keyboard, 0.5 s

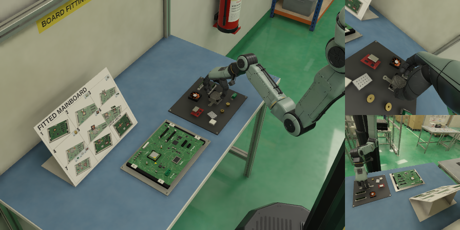R 215 1332 1439, 0 100 0, -80 0 60, 56, tips 20 19 149, 30 94 150, 8 94 150, -13 48 80. Camera 1387, 0 72 70, 100 -1 0

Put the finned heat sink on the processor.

> d2 f21 w1
